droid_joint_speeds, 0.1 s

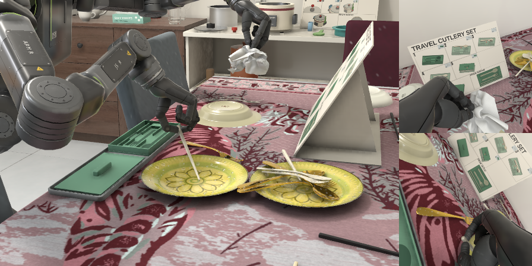R joints 50 51 -63 136 28 -88 54, 398 -165 808, 4 -14 -99, 96 27 0, 0, tips 17 37 105, 19 53 108, 7 45 63, -11 42 56, -22 42 51. L joints 82 48 -66 91 86 -60 30, 579 154 954, -13 -41 -90, -95 30 0, 0, tips 15 -41 125, 24 -50 126, 3 -46 125, -10 -43 56, -22 -42 51. Torso joints 227. Base. Camera 479 -1302 1197, -3 95 -32, 100 3 -1

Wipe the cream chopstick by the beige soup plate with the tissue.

[0.26, 0.34, 0.30, -0.05, 0.96, 0.64, 0.06, 1.00, 0.000, 0.000, 0.000, 0.000, 0.000, 0.000, 0.000, 0.000, 0.000, 0.000, 0.000, 0.000, 0.000, 0.000, 0.000, 0.00, 0.00, 0.00, 0.00, 0.00, 0.00, 0.00, 1.00, 0.000, 0.000, 0.000, 0.000, 0.000, 0.000, 0.000, 0.000, 0.000, 0.000, 0.000, 0.000, 0.000, 0.000, 0.000, -0.002, 0.000, 0.000, 0.00]
